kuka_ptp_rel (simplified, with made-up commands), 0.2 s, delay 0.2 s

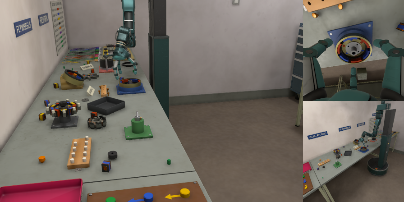R joints -78 11 106 -14 -83 -149, 169 395 883, -13 1 -99, -68 -73 8, 114, tips 0 -67 153, 56 32 153, -56 32 153. Torso joints 727. Base. Camera 301 2089 1321, -16 -93 -34, -98 18 -2

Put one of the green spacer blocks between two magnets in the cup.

PTP_REL {A1 6.10, A2 1.23, A3 0.54, A4 -0.63, A5 -2.30, A6 -0.75}
GRIP(83.1)
SET_thumb({thumb_x 0.0, thumb_y 5.2, thumb_z -0.1})
SET_index({index_x -6.3, index_y -3.6, index_z -0.5})
SET_middle({middle_x 6.3, middle_y -3.6, middle_z -0.5})
